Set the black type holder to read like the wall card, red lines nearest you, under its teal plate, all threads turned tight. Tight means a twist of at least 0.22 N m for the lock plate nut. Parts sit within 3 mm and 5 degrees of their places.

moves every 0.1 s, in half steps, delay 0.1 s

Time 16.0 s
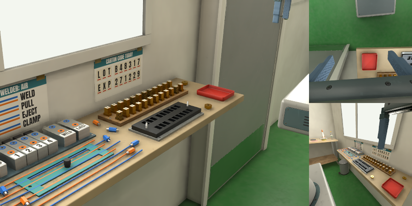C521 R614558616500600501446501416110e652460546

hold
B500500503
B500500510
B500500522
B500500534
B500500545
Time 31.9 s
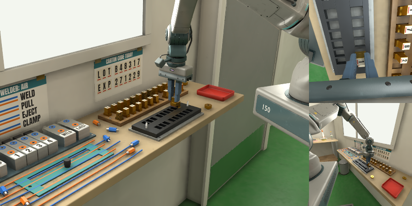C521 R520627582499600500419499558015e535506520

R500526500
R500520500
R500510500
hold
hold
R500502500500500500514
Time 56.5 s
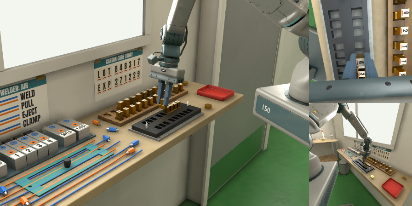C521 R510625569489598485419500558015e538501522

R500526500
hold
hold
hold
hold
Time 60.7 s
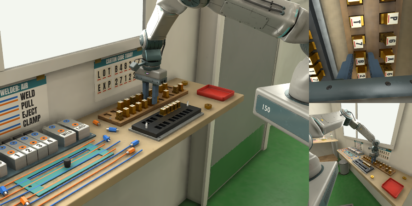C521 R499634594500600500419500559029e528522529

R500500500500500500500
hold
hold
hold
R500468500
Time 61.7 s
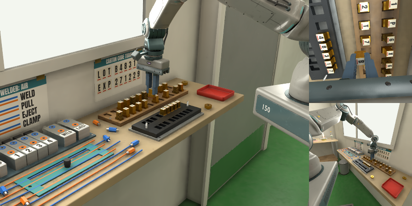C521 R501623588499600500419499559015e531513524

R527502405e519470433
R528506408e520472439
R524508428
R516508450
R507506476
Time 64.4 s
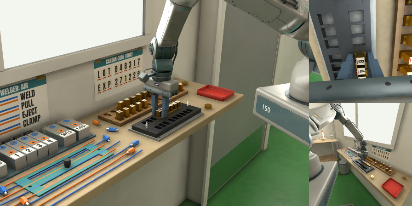C521 R507634565499600500419499559028e533511510

R500486500
R500460500
R487446509
R468456525
R444478546e483528516
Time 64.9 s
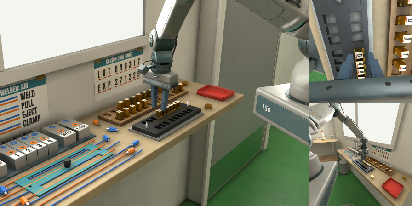C521 R506626566499600500419499559029e535507508

R423496565
R425508562
R441514551502500500500
R465512530
R484506511
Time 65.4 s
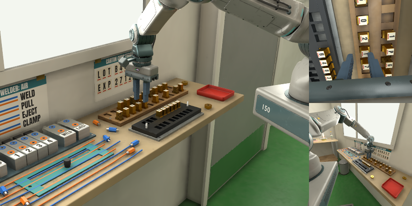C521 R490627580500600500419500559029e529518516

hold
R500500500
hold
R500510500
R500528500
R500538500
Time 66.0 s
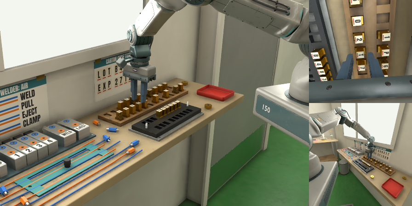C521 R489628580500600500419500559029e528520518

R498532500
R500518500
R500506500
hold
R500500500500500500471
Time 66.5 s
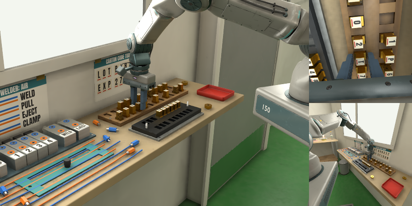C521 R489634580500600500419500559029e527523519

hold
hold
hold
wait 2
R500466500
R503436495
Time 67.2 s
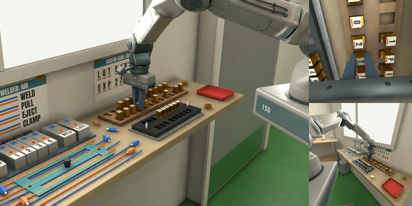C521 R489634580500600500419500559015e527523519

R517432474
R534456448e525450452
R551482420e529452435
R560498406e533454432
R553506420e528464445
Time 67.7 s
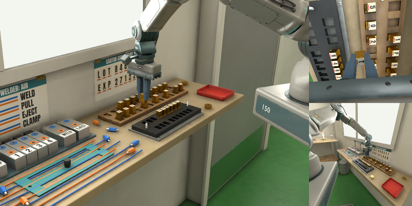C521 R495622571500600500419499559015e533511510

R537508443e519478463
R519506472e509492484
Re503498495
hold
R500500502
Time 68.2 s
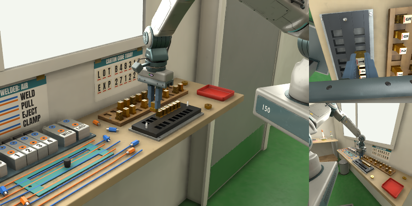C521 R503623558500600500419500559015e537506501

hold
hold
R500520500498500500500
R498540502
R498544502
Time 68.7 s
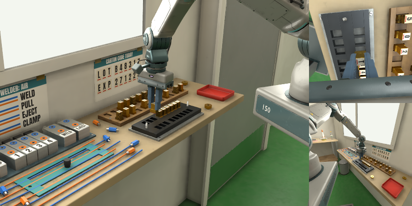C521 R503626558500600500419500559015e537506502

R498534500
R500526500
R500520500
R500512500
hold
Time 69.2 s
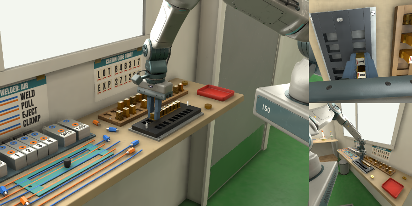C521 R503634558500600499419500559015e533512504

hold
R500502502500500500514
hold
hold
R502502500
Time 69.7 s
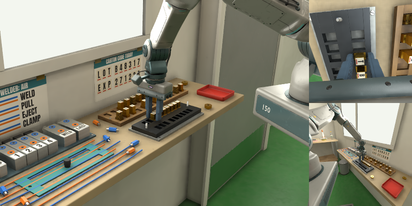C521 R503634559499600500419500559029e533512504

R502486500
R502460500
R487446505
R460456512
R427478523e482530504
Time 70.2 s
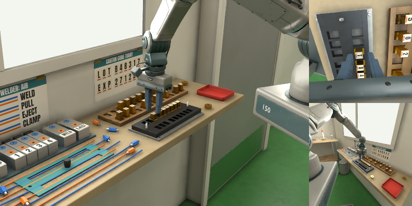C521 R501626559499600500419500559029e535508503

R403498532
R403508532
R424514526
R454512516
R481506506
